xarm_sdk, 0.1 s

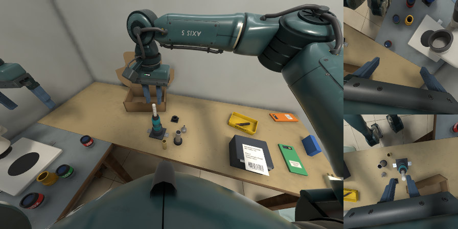R 438 45 224, 0 1 -100, 21 98 1, 30. L 408 431 243, 0 0 -100, 0 100 0, 110. Base. Head -3 46. Camera 110 -4 481, 70 -3 -72, -5 -100 0
right.set_servo_cartesian([438.0, 44.6, 223.7, 179.6, -0.2, 167.6])
right.set_gripper_position(230)
left.set_servo_cartesian([407.9, 430.8, 243.0, 180.0, 0.0, 180.0])
left.set_gripper_position(850)
base.move(0.0, 0.0, 0.0)
head.move(-2.8, 45.7)

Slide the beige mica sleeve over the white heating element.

right.set_servo_cartesian([406.4, 30.4, 227.9, 179.6, -0.5, 175.9])
left.set_servo_cartesian([408.0, 430.6, 242.9, 179.9, 0.0, 180.0])
base.move(0.1, 0.0, 0.0)
